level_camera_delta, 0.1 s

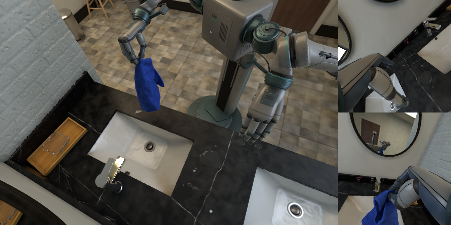R -160 452 481, 3 84 -53, -74 -34 -58, 0, tips 16 32 120, 21 48 119, 4 45 122, -12 48 119, -28 50 106. L 202 519 258, 0 100 0, 50 0 87, 93, tips 15 10 122, 21 -103 119, 4 -105 123, -13 -106 119, -28 -102 98. Camera 1643, -8 86 50, 100 9 0

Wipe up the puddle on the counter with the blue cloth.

R545489489493493499500t503530486i498483490m502491495r500500500 L500500500
